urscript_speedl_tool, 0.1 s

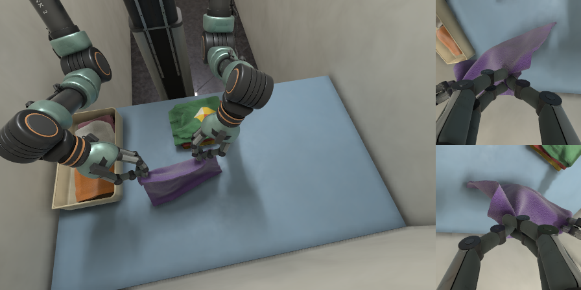R -205 516 146, 48 88 -2, 68 -36 64, 0, tips 0 0 143, 12 0 143, -12 8 147. L -40 517 199, -42 88 -24, 90 37 -23, 0, tips 0 6 145, 12 -9 146, -12 -7 148. Base. Camera 760, 0 92 40, 100 0 0

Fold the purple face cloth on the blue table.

speedl(in_tool([-0.047, 0.002, -0.046, 0.06, -0.10, 0.04]), a=5) # right
rq_move(254) # right
set_thumb([0.000, 0.000, 0.000]) # right
set_index([0.000, 0.000, 0.000]) # right
set_middle([0.000, 0.000, 0.000]) # right
speedl(in_tool([-0.054, -0.008, -0.045, -0.08, -0.05, 0.03]), a=5) # left
rq_move(255) # left
set_thumb([0.000, 0.000, 0.000]) # left
set_index([0.000, 0.000, 0.000]) # left
set_middle([0.000, 0.000, 0.000]) # left
set_base([0.000, 0.000, 0.00])
